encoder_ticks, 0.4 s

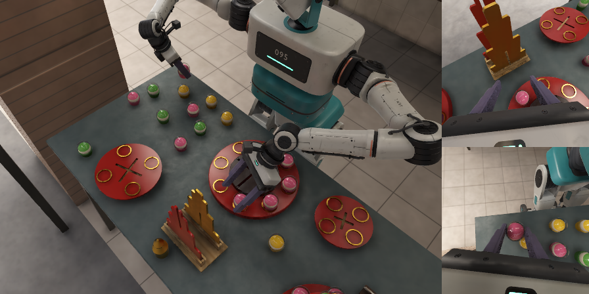R joints 98 94 -100 123 -73 106 -130, 211 -393 871, -41 12 -90, 31 95 -2, 49. L joints 115 48 -118 119 -105 51 51, 519 142 912, 49 -25 -84, -44 -90 0, 80. Torso joints 292. Base. Camera 914 458 1832, -44 -40 -80, -68 73 0
3165,3123,907,3452,1215,3259,565,49,3361,2598,708,3401,852,2627,2628,80,292,0,0,2048

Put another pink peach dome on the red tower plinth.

3267,2925,841,3548,1347,3144,833,45,3430,2450,777,3167,1052,2761,2596,80,293,0,0,2048
